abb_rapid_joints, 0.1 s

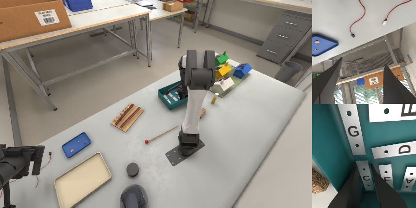R joints -34 21 103 58 104 55, 320 -482 19, -17 -19 -97, 99 1 -17, 25. L joints 11 -46 145 34 98 -25, 293 297 115, 74 -1 -67, 36 85 39, 75. Camera -93 -40 643, 57 -34 -75, -51 -86 0
T_ROB_R: MoveAbsJ [-33.7,20.8,102.8,58.4,104.3,55.2], vmax, fine, tool0;
T_ROB_R: g_MoveTo 24.7;
T_ROB_L: MoveAbsJ [11.1,-46.4,145.5,33.7,97.9,-24.7], vmax, fine, tool0;
T_ROB_L: g_MoveTo 75.0;

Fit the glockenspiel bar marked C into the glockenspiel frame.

T_ROB_R: MoveAbsJ [-33.9,20.2,103.6,57.5,104.0,54.9], vmax, fine, tool0;
